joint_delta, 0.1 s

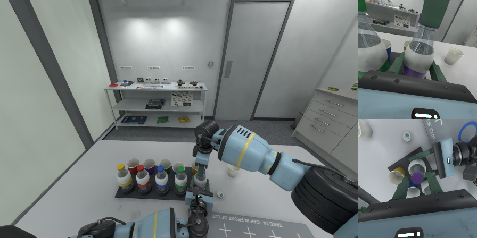R joints 100 3 -83 66 -102 92 156, 547 13 182, -1 -1 -100, -100 8 1, 47. L joints 52 11 -74 88 -47 -72 -92, 552 14 90, 98 4 -17, 4 -100 -2, 59. Torso joints 455. Base. Camera 172 23 646, 84 22 -49, 25 -97 0

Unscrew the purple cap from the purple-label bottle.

R499500499501499499500500 L503498502495502504500496 B500500500
